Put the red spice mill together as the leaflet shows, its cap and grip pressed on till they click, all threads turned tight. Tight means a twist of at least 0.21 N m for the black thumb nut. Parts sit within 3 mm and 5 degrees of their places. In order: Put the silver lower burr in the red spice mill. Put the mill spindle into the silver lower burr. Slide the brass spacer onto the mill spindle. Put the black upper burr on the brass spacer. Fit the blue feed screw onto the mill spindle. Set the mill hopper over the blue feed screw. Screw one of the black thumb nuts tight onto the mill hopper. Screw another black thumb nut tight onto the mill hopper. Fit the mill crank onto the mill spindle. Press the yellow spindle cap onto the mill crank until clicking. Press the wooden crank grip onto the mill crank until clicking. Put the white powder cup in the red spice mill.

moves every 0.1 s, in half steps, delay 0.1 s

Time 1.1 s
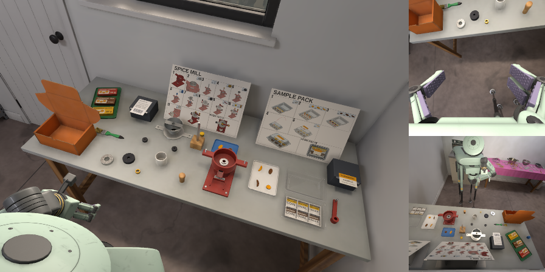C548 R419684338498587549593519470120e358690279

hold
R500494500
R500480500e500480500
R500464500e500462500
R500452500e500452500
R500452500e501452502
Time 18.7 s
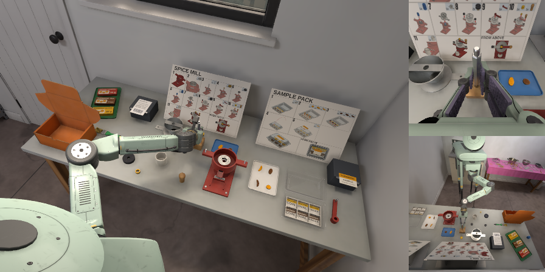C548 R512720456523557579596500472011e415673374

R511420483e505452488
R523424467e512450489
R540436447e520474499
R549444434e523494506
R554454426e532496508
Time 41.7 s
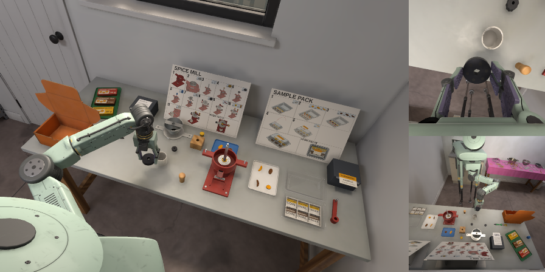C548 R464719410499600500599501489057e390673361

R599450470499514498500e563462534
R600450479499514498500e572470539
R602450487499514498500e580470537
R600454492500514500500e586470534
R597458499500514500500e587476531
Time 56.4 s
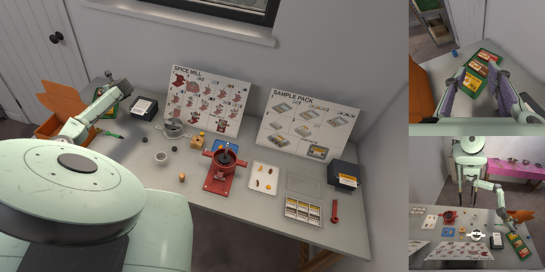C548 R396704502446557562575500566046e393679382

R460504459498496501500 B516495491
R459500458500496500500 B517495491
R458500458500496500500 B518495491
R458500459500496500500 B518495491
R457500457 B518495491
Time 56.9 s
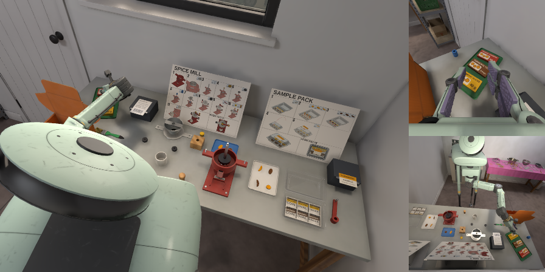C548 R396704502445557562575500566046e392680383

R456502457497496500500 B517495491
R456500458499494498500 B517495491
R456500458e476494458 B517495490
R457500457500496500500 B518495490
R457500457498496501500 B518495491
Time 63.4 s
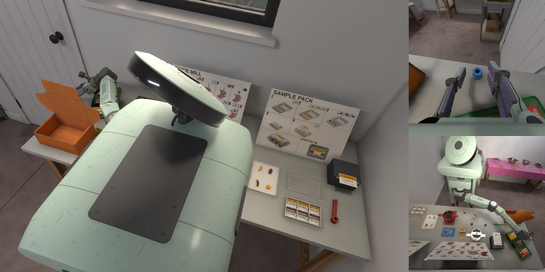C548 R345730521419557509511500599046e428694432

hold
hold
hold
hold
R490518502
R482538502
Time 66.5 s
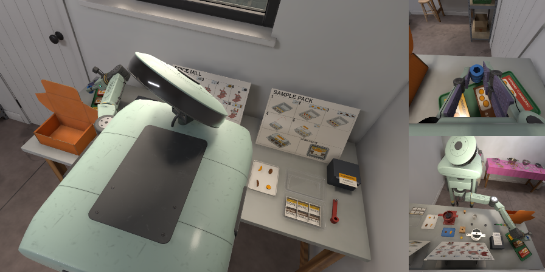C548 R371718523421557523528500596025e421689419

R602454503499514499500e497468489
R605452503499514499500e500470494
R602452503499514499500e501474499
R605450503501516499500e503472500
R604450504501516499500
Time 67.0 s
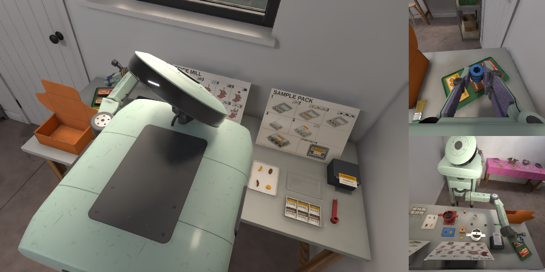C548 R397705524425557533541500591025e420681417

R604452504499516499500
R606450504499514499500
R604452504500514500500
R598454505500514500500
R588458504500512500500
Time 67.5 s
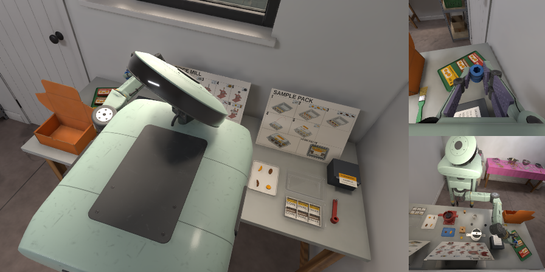C548 R424693525430557543552500585025e423675421

R572468503499510499500e515476519
R557474503500508500500e514478515
R531486501
R510496501500502500500
hold
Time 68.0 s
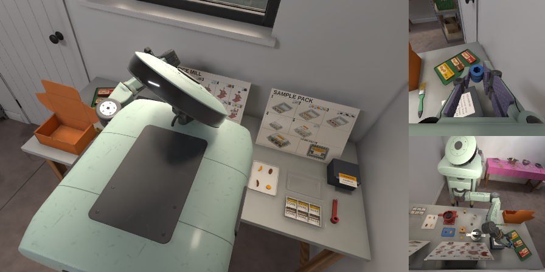C548 R435687525432557547557500582025e426671424

hold
hold
B495499500
B485497500
B473495500
B463493499
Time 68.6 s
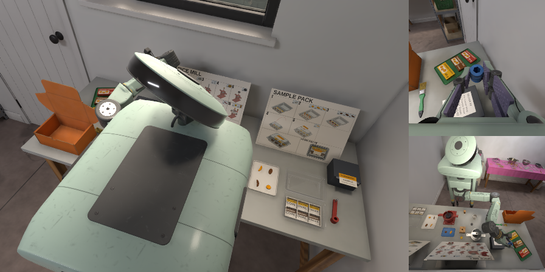C548 R435688522433557547557501582025e425671418

R500496497 B454492499
B446490499
B440489500
B435488499
B433488499
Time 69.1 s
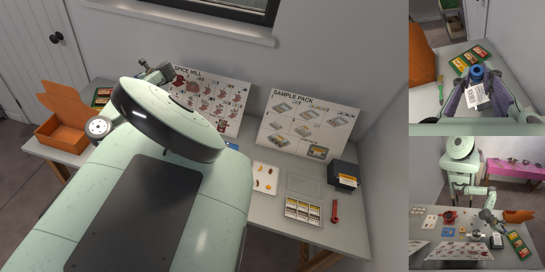C548 R432687494433557547557500582025e422671390

B432487499
B432487500
B435488499
B440489499
B446491499
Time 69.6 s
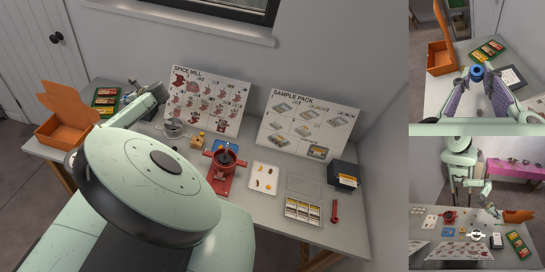C548 R429687462433557547558500582025e419671361

B454492500
B463493500
B474495500
B484497500
hold
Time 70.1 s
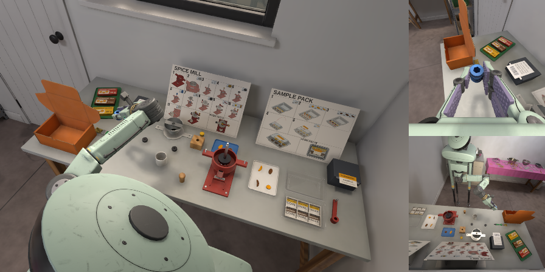C548 R427687439433557548558500581025e417671337

hold
hold
hold
hold
hold
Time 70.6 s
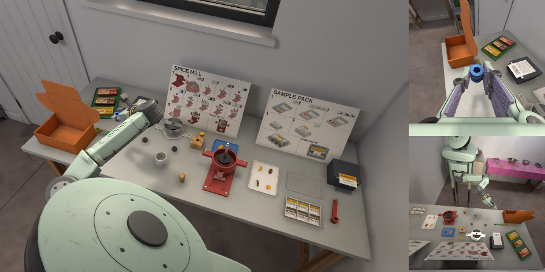C548 R427687439433557547558500582025e417671338

hold
R522498496500504500500
R549498490500510500500
R580498482500518500500
R598500477500522500500
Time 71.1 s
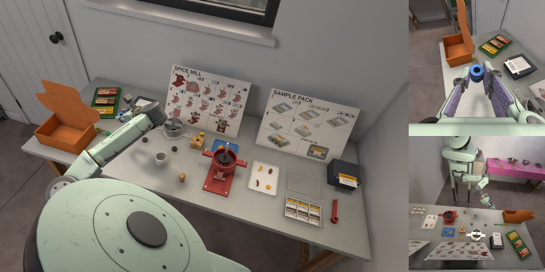C548 R436687437437557552564500577025e417671338

R608500475500524500500e510476506
R616502474500526500500e516458506
R616502474499526499500e521464513
R615502473499526499500
R610502475499524499500
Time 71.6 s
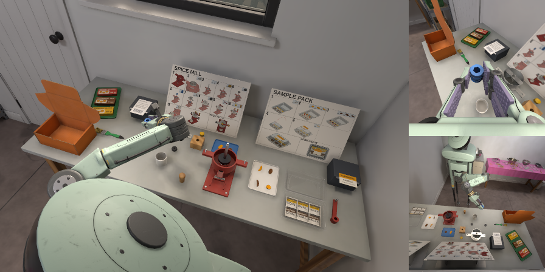C548 R465687430450557565579500561025e421665341

R610502472499526499500
R607500472500526500500
R602500470500524500500e527490532
R599502470500524500500e529488531
R597500469500526500500e529490531
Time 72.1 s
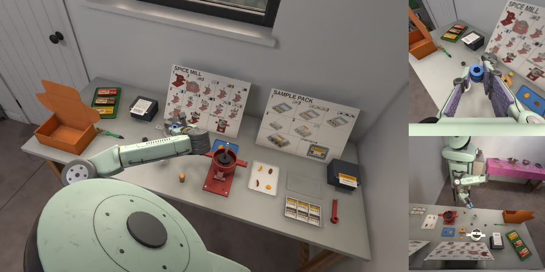C548 R492687423465557575591500542025e428663350

R597500466499528499500e532494531
R593500465499526499500e532494531
R588502463500526500500e534494530
R590500462500526500500e537492530
R588500461500526500500
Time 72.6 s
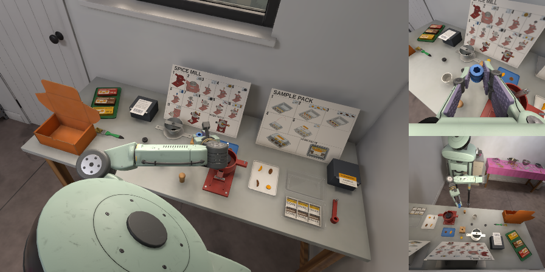C548 R517688413484557581598500519025e437661358

R585500461500526500500
R585500458500526500500
R583500461499526499500
R568500469499520499500
R550500477500516500500
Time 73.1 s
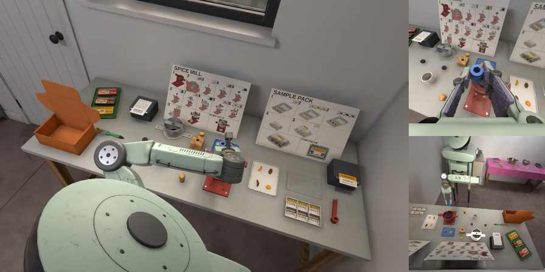C548 R538688403502557582600500498025e448659366

R526500486
R510500495
hold
hold
hold
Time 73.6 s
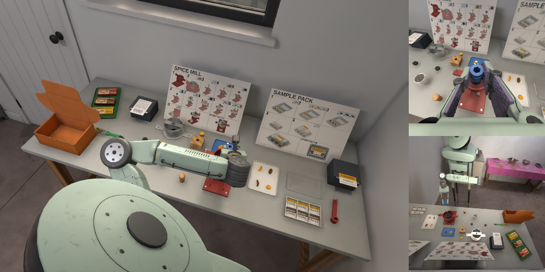C548 R542688402505557582600500494025e450659367

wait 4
R501502517
R502504537e493502499
R502504549
R502506549
R503510545500502497500
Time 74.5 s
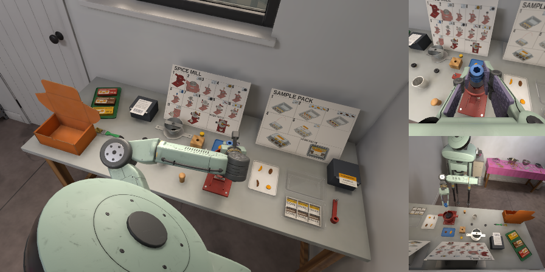C548 R542688409504557582600501494025e450660367

R502516537
R500520521
R500522506
R500520500
R500518500
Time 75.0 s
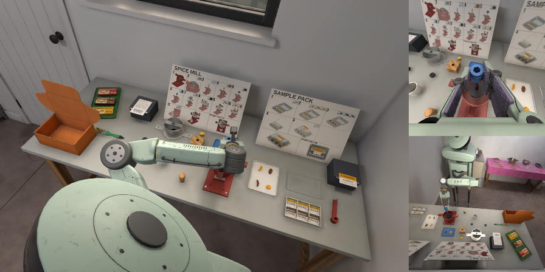C548 R542693416506557582600499493025e449664368

R500512500
hold
hold
hold
R500520500
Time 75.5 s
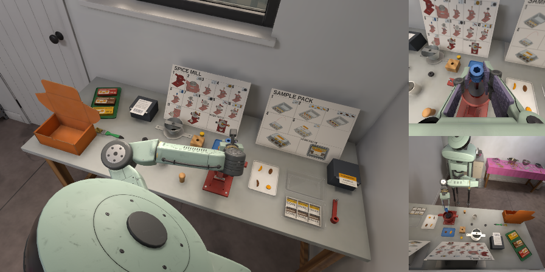C548 R542695416506557582600500493025e449665369

R500542500
R500558500
R500560500
R500562497
R500558500
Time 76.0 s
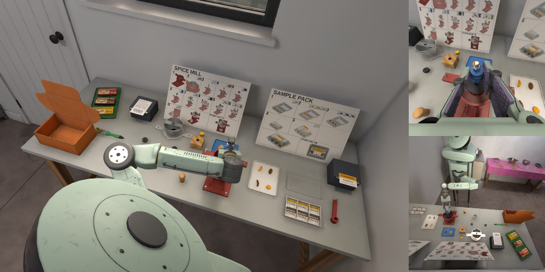C548 R542709416506557582600500494025e449671371

R500546500e502512504
R500532500e506506502
R500514497
hold
R500500500
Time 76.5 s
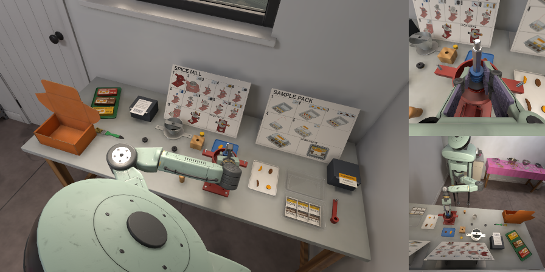C548 R542716416506557582600500493025e449673371

hold
hold
hold
R500500500500498500515
hold
R500500500500500500500
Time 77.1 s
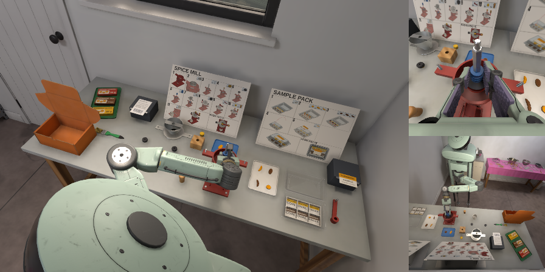C548 R542716416505557582600500494033e449673372

hold
hold
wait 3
R497488482
R496472465
R496450456
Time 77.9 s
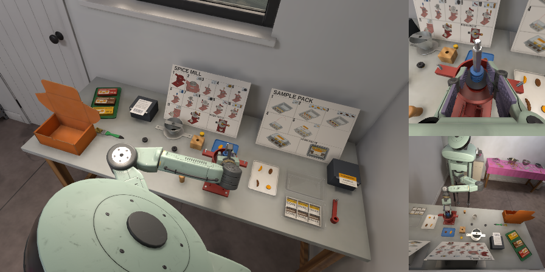C548 R542714413505557582600500494040e449672371

R495436466500500500540
R494426510500502500540
R492426560499504501540
R481438590499502501540
R469454595501500501540
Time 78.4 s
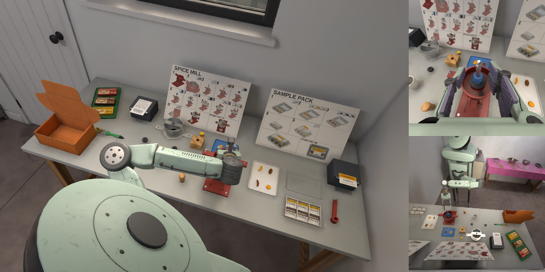C548 R541699414506557582600500492053e447667368

R451476595503498500540
R436492596501498499540
R428510591500496500540e459524477
R423518587501494501533e463522478
R421524583503494500500e466530481
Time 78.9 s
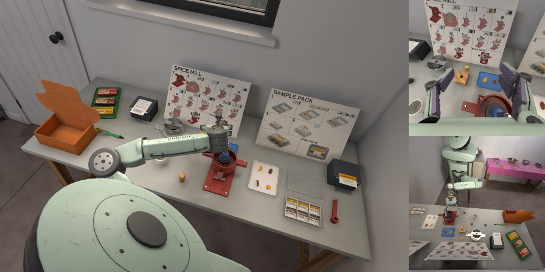C548 R526694440504558582600500495101e437671362

R423528578501494499500e469532483
R421532577500494500500e474532485
R421532574500494500500e479528487
R422534570500494500500e481530488
R423536566503494500500e484528491
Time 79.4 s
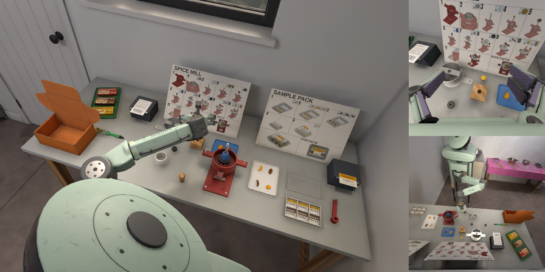C548 R506701460500558582600500500120e431678359

R424542558503494500500
R427546550500494500500
R427554537
R433558524500496500500
R448550513
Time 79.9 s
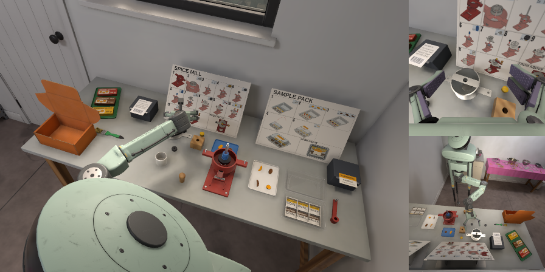C548 R486713472496558581600500504120e427687356

R464536508
R482520503501498501500
R492508501
hold
hold
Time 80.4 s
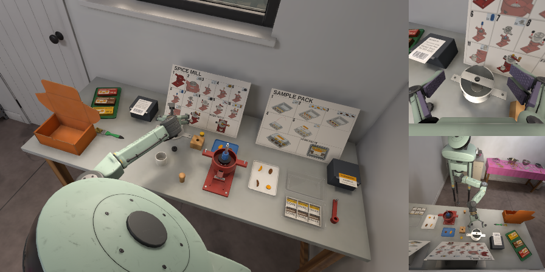C548 R480719474495557582600500506120e425690354

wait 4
R500516506
R501536511499500499500
R501554517
R501560520
R500556518
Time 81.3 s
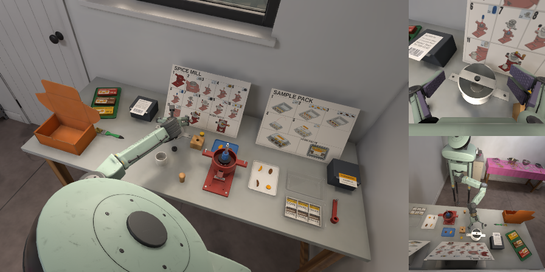C548 R480727476495558581600500506120e427695356

R501548514
R498536511
R501526508
R499514504
R501506501
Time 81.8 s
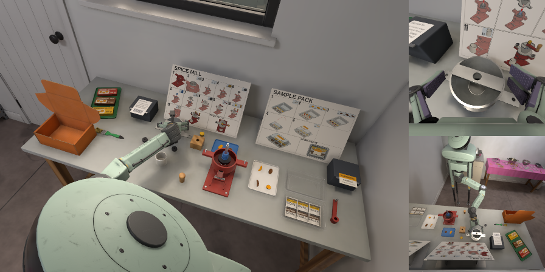C548 R480737480495558581600500506120e429700357

hold
R500500500501500499467
hold
hold
hold
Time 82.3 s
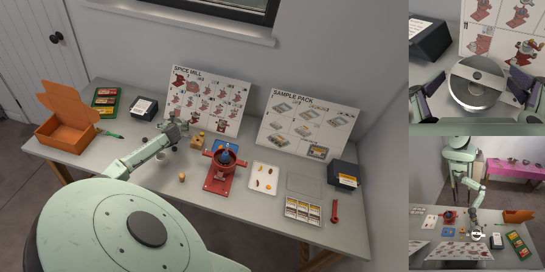C548 R480738480495557582600499506114e429701357

hold
hold
hold
hold
hold
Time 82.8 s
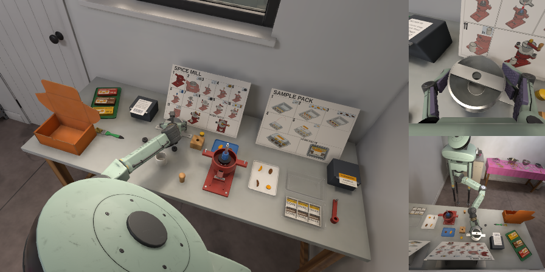C548 R480738480496557582600499506097e429701357

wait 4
R499500501
hold
hold
hold
R501478501
R504452504
R516422512
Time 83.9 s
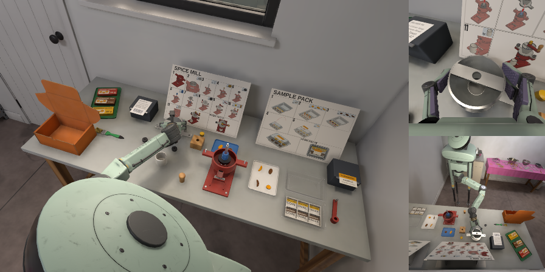C548 R480733480495557582600499506097e429698358

R528410522e526442528
R543408536
R552408541
R561412522500500503500
R565410496
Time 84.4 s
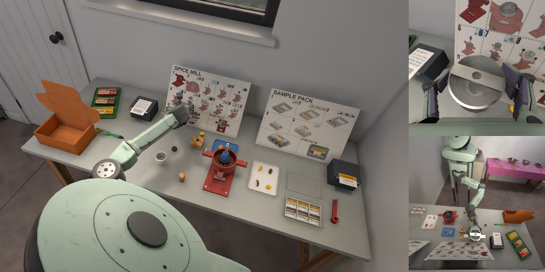C548 R491711488495558581600500506097e439685367

R567414466
R565424445e510450498
R562436427
R557446417
R556450413
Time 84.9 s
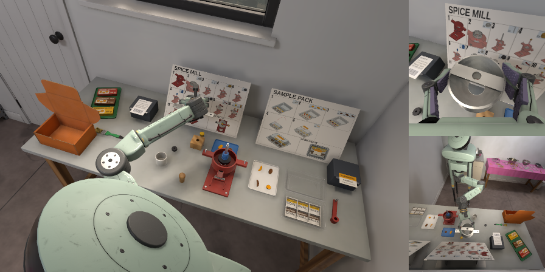C548 R507692474495557582600500506097e442673367

R555452410
R551456409500500500500e502460489
R554458406e508458491
R555462405e511460494
R557468406e517466499
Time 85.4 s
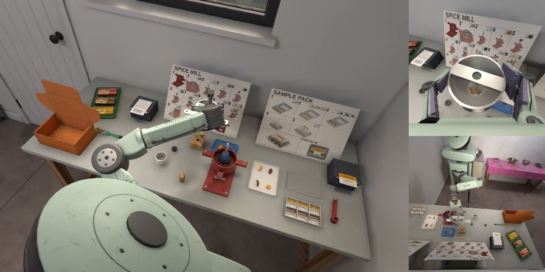C548 R522681450495557582600500506097e443663364

R559478406e523466501
R561488404499500499500e530470505
R562502406e536474511
R562516408
R548532430500500500500
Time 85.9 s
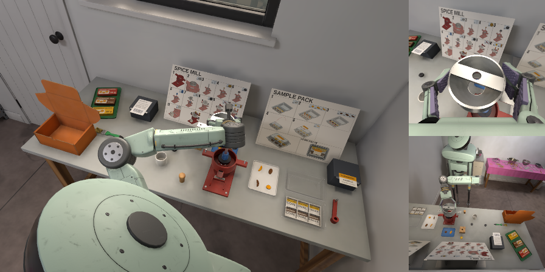C548 R538679425496557582600500506097e451656366

R534548453
R516562476
R504568493
R500562500
R500550500
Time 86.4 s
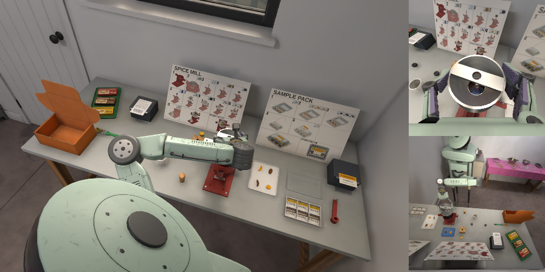C548 R542694419496557582600500506097e455660370

R500526497
R500508497
hold
hold
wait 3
R499508501
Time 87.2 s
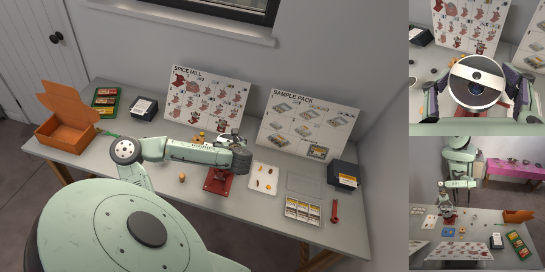C548 R542697419496557582600500505097e455662371

R500516503
R500518500e500500500
R500516500
R500516500
R500516500
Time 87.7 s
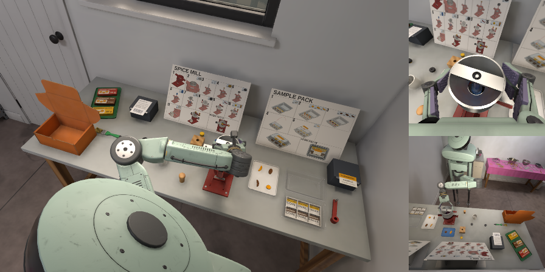C548 R542701419496557582600500506097e455662371

R500516500
R500514500
hold
hold
R500500500
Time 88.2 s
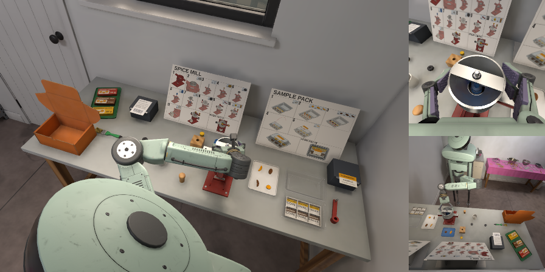C548 R542705420496557582600500506097e455664372

hold
R499500499
R499510499
R500518500
R500520500500500500500
R500514500
R499508499
